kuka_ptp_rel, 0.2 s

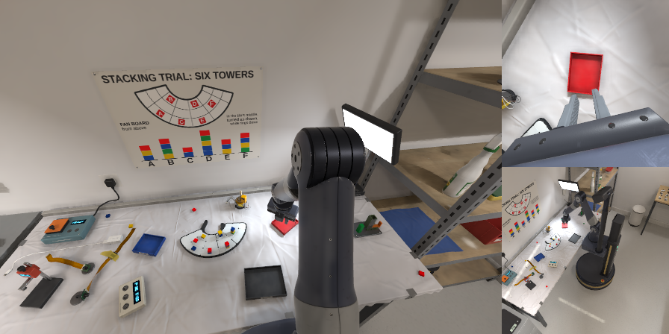R joints 4 39 100 -15 28 44, 511 -60 84, 21 -14 -97, -58 -82 -1, 28. Torso joints 470. Base. Head -8 38. Camera 27 141 758, 78 -11 -62, -14 -99 0

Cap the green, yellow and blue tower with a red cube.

PTP_REL {A1 6.51, A2 -0.53, A3 1.43, A4 0.51, A5 -2.49, A6 -6.34}
